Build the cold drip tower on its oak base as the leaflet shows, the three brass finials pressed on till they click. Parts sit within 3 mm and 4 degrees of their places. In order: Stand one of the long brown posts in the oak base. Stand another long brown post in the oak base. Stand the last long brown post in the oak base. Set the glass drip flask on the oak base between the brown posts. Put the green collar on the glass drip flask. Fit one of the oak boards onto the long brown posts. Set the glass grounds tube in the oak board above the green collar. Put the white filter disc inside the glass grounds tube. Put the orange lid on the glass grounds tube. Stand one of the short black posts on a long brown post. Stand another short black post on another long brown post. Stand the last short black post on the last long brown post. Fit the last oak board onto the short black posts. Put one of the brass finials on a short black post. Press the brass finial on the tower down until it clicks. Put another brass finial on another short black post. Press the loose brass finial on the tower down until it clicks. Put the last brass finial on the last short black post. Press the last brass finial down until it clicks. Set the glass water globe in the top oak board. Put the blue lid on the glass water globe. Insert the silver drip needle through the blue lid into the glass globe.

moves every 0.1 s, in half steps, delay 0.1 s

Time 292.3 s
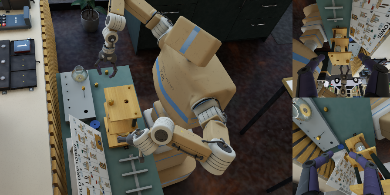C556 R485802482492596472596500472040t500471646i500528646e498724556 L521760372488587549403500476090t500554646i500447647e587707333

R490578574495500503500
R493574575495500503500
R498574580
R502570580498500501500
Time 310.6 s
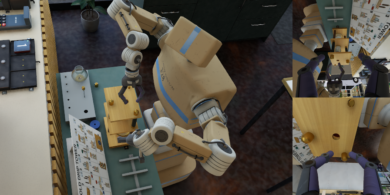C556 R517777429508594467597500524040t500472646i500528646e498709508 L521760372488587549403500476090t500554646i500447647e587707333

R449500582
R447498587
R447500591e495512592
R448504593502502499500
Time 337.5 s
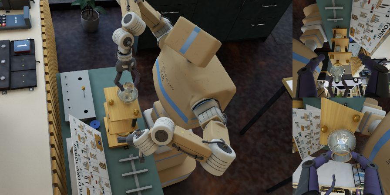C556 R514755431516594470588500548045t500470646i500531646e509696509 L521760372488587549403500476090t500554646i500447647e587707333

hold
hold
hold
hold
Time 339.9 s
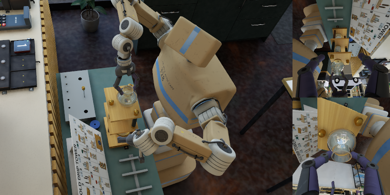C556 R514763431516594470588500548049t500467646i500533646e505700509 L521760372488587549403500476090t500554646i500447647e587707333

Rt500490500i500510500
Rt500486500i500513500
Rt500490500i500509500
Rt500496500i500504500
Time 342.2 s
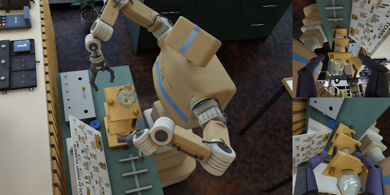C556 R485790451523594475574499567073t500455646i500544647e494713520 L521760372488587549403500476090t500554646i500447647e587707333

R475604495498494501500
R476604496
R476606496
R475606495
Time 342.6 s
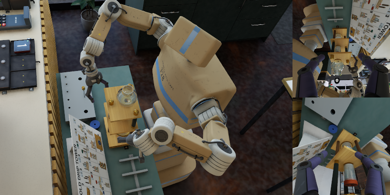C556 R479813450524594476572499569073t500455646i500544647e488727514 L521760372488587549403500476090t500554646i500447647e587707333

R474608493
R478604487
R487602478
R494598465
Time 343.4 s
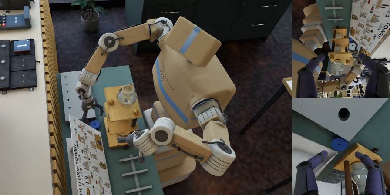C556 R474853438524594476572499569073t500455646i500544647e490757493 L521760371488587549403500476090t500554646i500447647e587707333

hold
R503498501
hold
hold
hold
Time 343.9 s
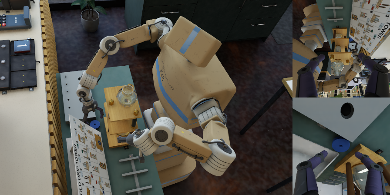C556 R474854437524594475572500569073t500455646i500544647e491758493 L521760372488587549403500476090t500554646i500447647e587707333

hold
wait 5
R502506504
R500516504
R499526503
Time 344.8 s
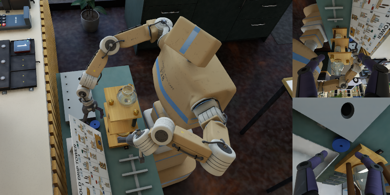C556 R474856437524594475572500569073t500455646i500544647e491759492 L521760372488587549403500476090t500554646i500447647e587707333

R499534503
R501530502
R502520504
R504508503
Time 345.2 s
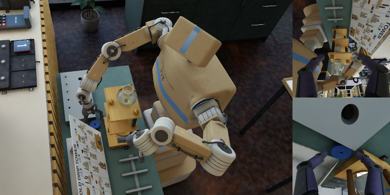C556 R474862437524594475572500569073t500455646i500544647e494765489 L521760372488587549403500476090t500554646i500447647e587707333

hold
hold
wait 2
Rt500505500i500495500
hold
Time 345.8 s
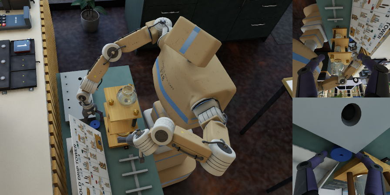C556 R474863437524594475572500569071t500456646i500544647e494766489 L521760372488587549403500476090t500554646i500447647e587707333

Rt500505500i500495500
Rt500505500i500495500
Rt500505500i500495500
Rt500505500i500495500
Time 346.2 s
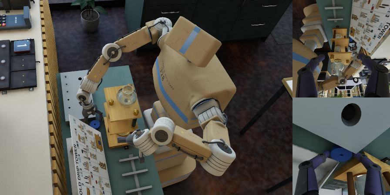C556 R474863437524594475573500569058t500463646i500538647e494766489 L521760372488587549403500476090t500554646i500447647e587707333

Rt500505500i500495500
Rt500501500i500499500
Rt500506499i500490499
Rt500513497i500480496
Rt500518496i500474493
Rt500517496
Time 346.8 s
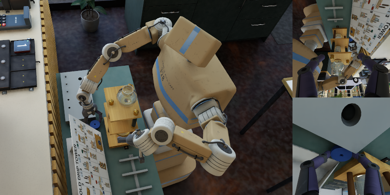C556 R474863437524594475573500569052t500466646i500535647e494766489 L521760372488587549403500476090t500554646i500447647e587707333

R502490504t500518496i500474493
R502476504
R500454504
R498426505
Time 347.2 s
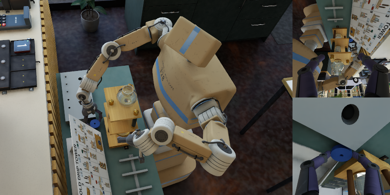C556 R474858437523594475573500569052t500466646i500534646e492761491 L521760372488587549403500476090t500554646i500447647e587707333

R490408507
R477400512
R472398516
R476398519
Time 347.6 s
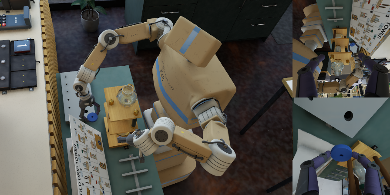C556 R469838439523594475573501569052t500466646i500534646e489746496 L521760372488586549403500476090t500554646i500447647e587707333

R487398518
R502394517
R514392515
R518392513
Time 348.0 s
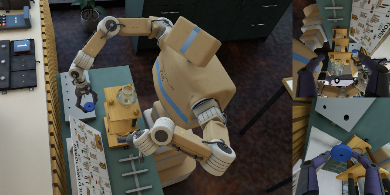C556 R468815442523594475573501569052t500466646i500534646e489731502 L521760372488586549403500476090t500554646i500447647e587707333

R520394512
R520394512
R520392512502502499500
R521392512502506499500
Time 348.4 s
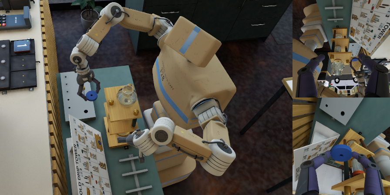C556 R472791444522594475573501568052t500466646i500534646e494716507 L521760372488586549403500476090t500554646i500447647e587707333

R522394513501508497500
R521392514501510497500
R523392511501512497500
R530396507500512500500
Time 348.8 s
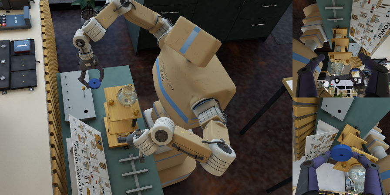C556 R476768446521594473578500562052t500466646i500534646e502704508 L521760372488587549403500476090t500554646i500447647e587707333

R542410499500510500500
R559430488501510497500
R576456477501510497500e523476506
R591478468500510500500e510488515
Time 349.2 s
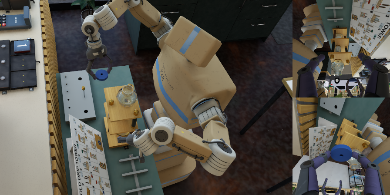C556 R488752443519594472583500555052t500466646i500534646e509696510 L521760372488586549403500476090t500554646i500447647e587707333

R596494463500510500500e498502505
R596500460499510498500e495506494
R587502463499508498500
R571504471499506498500
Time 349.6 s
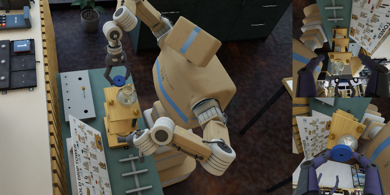C556 R508752434516594471587501549052t500466646i500534646e509696510 L521760372488587549403500476090t500554646i500447647e587707333

R551508481
R528514493
R511514499
hold
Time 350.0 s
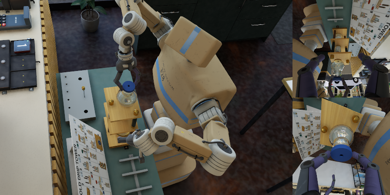C556 R515755431516594470588500548052t500466646i500534646e508697508 L521760372488587549403500476090t500554646i500447647e587707333

hold
hold
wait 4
R500500504
hold
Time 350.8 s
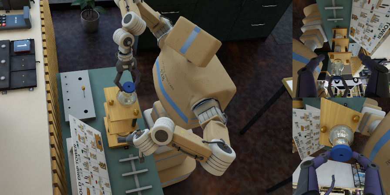C556 R515755431516594470588500548052t500466646i500534646e507697508 L521760372488587549403500476090t500554646i500447647e587707333

hold
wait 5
R500500504
R500502504
R500502504
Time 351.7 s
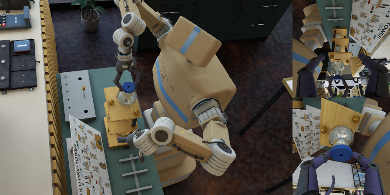C556 R514756431516594470588500548052t500466646i500534646e507698508 L521760372488587549403500476090t500554646i500447647e587707333

R500502504
R500504504
R502506504
R502506504
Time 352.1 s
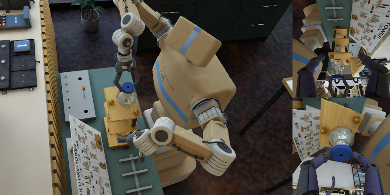C556 R514757431516594470588500548052t500466646i500534646e506699508 L521760372488587549403500476090t500554646i500447647e587707333

R502508504
R502508504
R502504504
hold
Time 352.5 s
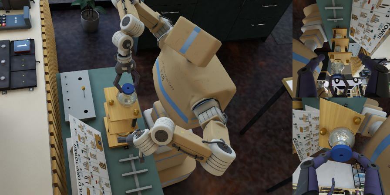C556 R514759431516594470588500548053t500465646i500535646e505700509 L521760372488587549403500476090t500554646i500447647e587707333

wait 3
Rt500509498i500487497
Rt500499500i500499500
Rt500498500i500502500
Rt500496500i500504500
Rt500490500i500510500
Rt500490500
Rt500494500i500506500
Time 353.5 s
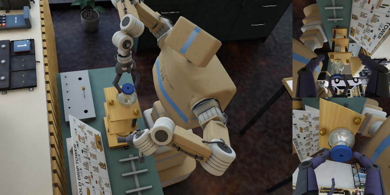C556 R514759431516594470588500548071t500456646i500543647e505700509 L521760372488587549403500476090t500554646i500447647e587707333

Rt500499500
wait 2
R501492502
R501480502
R502472504
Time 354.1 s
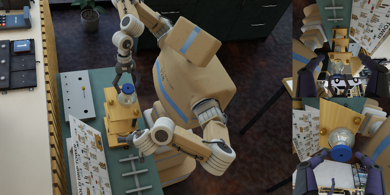C556 R514758431516594470588500548074t500455646i500545646e506699508 L521760372488587549403500476090t500554646i500447647e587707333

R502470504
R502476504
R504488503
hold
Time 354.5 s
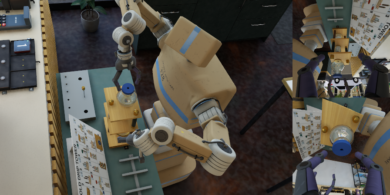C556 R514753431516594470588500548074t500455646i500545646e509696508 L521760372488587549403500476090t500554646i500447647e587707333

hold
R498486505t500506500i500494500
R493476513t500512500i500488500
R479486526t500512500i500488500
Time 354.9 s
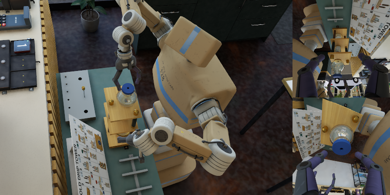C556 R514751432516594470588500548068t500458646i500542647e510695509 L521760372488587549403500476090t500554646i500447647e587707333

R463506541t500512500i500488500
R446526556t500504500i500496500
R435542566t500505499i500492499
R431554568495500498500t500504500i500495500
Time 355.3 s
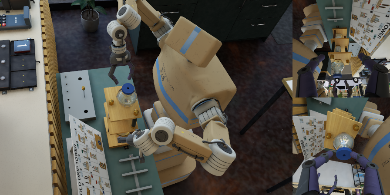C556 R504754441516594470588500548044t500470646i500531647e504699518 L521760372488586549403500476090t500554646i500447647e587707333

R435562566488500495500t500504500i500495500
R439570562484502490500t500505499i500494499
R442576558479502488500t500511497i500485496
R446582552477500489500t500500501i500500501
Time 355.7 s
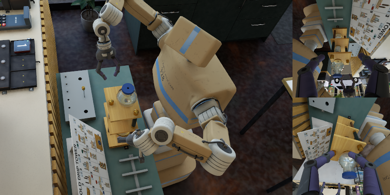C556 R490769454522589461588500548032t500476645i500524646e495714537 L521760372488586549403500476090t500554646i500447647e587707333

R448586548477500489500t500497501i500504501e483574564
R449586546479500488500i500507502
R449584546481502489500
R447586547488502495500
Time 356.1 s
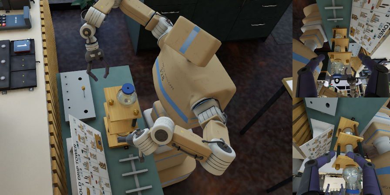C556 R478788464530579447588499548033t500475646i500524646e492730548 L521760372488587549403500476090t500554646i500447647e587707333

R445582546
R443578542498500501500
R440578541
R444580539
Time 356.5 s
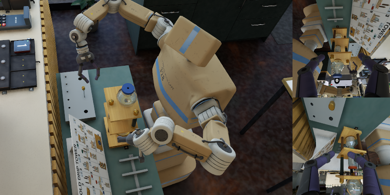C556 R465807474531576443588499548033t500475646i500524646e489738546 L521760372488587548403500476090t500554646i500447647e587707333

R449586537
R467586523
R481586512
R493564504
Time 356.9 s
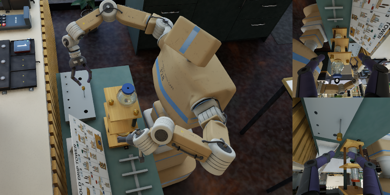C556 R455826481532576443588499548033t500475646i500524646e486749538 L521760372488587548403500476090t500554646i500447647e587707333

R500540500
R504516498
R504502498
hold
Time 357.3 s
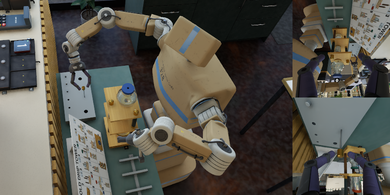C556 R455834481531576443588500548033t500475646i500524646e486752536 L521760372488587548403500476090t500554646i500447647e587707333

hold
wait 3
R504496498
hold
R504496500
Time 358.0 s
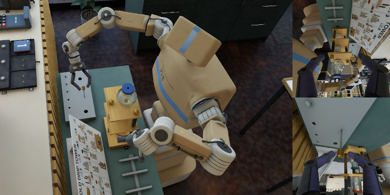C556 R455834481531576443588500548033t500475646i500524646e486752536 L521760372488587549403500476090t500554646i500447647e587707333

R504496500
hold
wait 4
R502500499
R500502500
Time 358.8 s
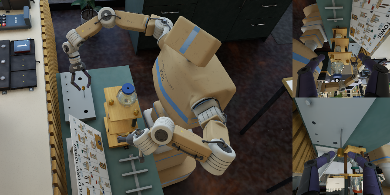C556 R455834480531576443588500548033t500475646i500524646e486752536 L521760372488587549403500476090t500554646i500447647e587707333

hold
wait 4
Rt500504500i500495500
hold
Rt500504500
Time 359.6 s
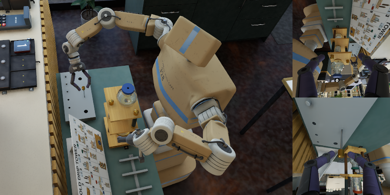C556 R455835480531576443588500548029t500477646i500523647e486753536 L521760372488587549403500476090t500554646i500447647e587707333

Rt500504500i500495500
Rt500504500i500495500
Rt500504500i500495500
Rt500504500i500495500
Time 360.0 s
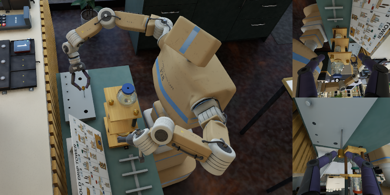C556 R455835480531576443588500548019t500482646i500517647e486753536 L521760372488587549403500476090t500554646i500447647e587707333

Rt500504500i500495500
Rt500502500i500497499
Rt500507497i500488495
Rt500512494i500481490
Rt500514493i500478489
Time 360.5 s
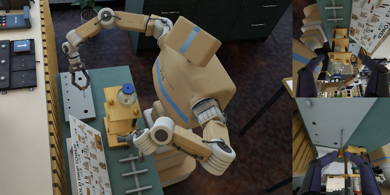C556 R455835480531576443588500548013t500484646i500514646e486753536 L521760372488587549403500476090t500554646i500447647e587707333

R503490501t500515494
R503480501i500479491
R503472501
R503464501
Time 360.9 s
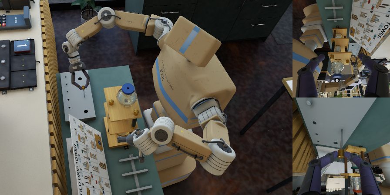C556 R454832480531577443588500548012t500485645i500513646e486751537 L521760372488587549403500476090t500554646i500447647e587707333

R503458501
R504454500
R507442492
R514424479
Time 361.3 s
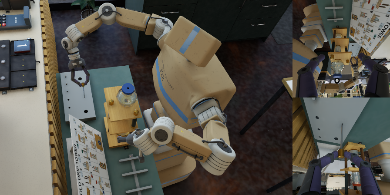C556 R455823480530577443588500547012t500485645i500514646e486744539 L521760372488587549403500476090t500554646i500447647e587707333

R521410467
R530406458
R532406453
R531408451
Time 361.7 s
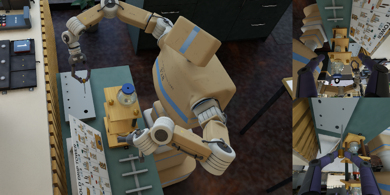C556 R459804472530577443588500547012t500485645i500513646e488734541 L521760372488587549403500476090t500554646i500447647e587707333

R531408451
R534408452
R537408457
R541406457
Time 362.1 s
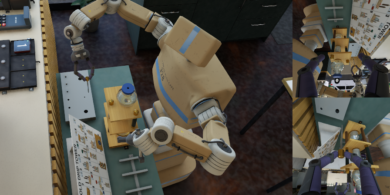C556 R466785462530577443588500547012t500485645i500513646e490725538 L521760372488587549403500476090t500554646i500447647e587707333

R543406461
R546408463e518450478
R547410465
R547408465
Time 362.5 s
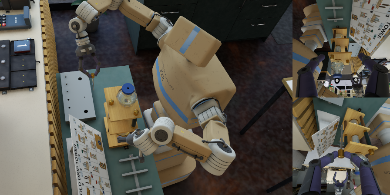C556 R475764453530577444588500547012t500485645i500513646e494715535 L521760372488587549403500476090t500554646i500447647e587707333

R548408467
R551412468
R555414468
R560418468
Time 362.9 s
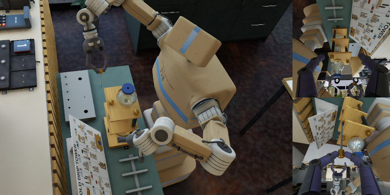C556 R485745445530577444588500547012t500485645i500513646e499705529 L521760372488587549403500476090t500554646i500447647e587707333

R567420469
R572424470
R571428473
R566436476
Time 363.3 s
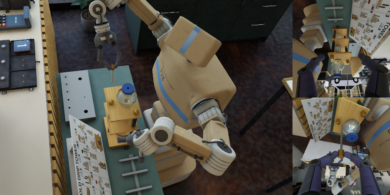C556 R499728437530577444588500547012t500485645i500513646e506697523 L521760372488587549403500476090t500554646i500447647e587707333

R560450477
R553468480
R542492486
R526516494
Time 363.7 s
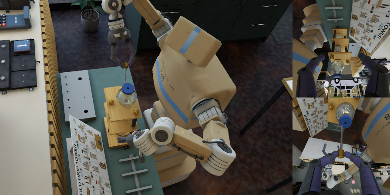C556 R512719432530577444588500547012t500485645i500513646e510694519 L521760372488587549403500476090t500554646i500447647e587707333

R512526501
R506520504
R504510503
R504504503
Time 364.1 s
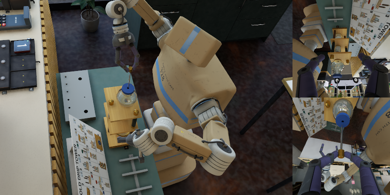C556 R514724431530577443588500547012t500485645i500514646e506697520 L521760372488587549403500476090t500554646i500447647e587707333

hold
hold
hold
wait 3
R501498506
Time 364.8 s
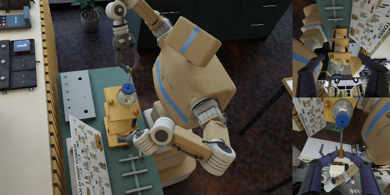C556 R514725431530577443588500548012t500485645i500514646e506697520 L521760372488587549403500476090t500554646i500447647e587707333

hold
hold
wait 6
R503502505
R504504504501500502500
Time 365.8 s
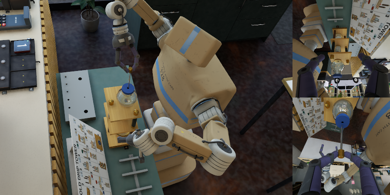C556 R514725431530577443588500548012t500485645i500514646e505698521 L521760372488587549403500476090t500554646i500447647e587707333

R503504505
R502504504
R502506504
R502510504
